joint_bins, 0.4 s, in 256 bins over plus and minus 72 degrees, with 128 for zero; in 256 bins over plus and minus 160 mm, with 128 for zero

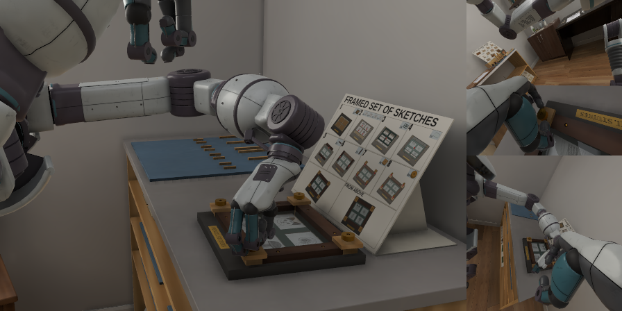R joints 140 98 -44 120 132 -103 -4, 342 -444 384, 0 0 -100, 71 71 0, 16, tips 24 32 133, 26 84 135, 8 55 93. L joints 130 -3 -92 83 128 -69 -64, 529 -344 41, -2 -1 -100, 80 60 -2, 19, tips 24 -31 133, 26 -85 135, 9 -54 92. Torso joints 281. Base. Camera 167 -1109 427, 38 89 -24, 92 -39 0

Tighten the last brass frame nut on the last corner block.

128 128 128 128 128 128 128 35 128 128 128 128 128 128 128 128 128 129 128 130 128 129 126 129 60 128 135 128 127 122 128 128 128 128 128 128 128 128
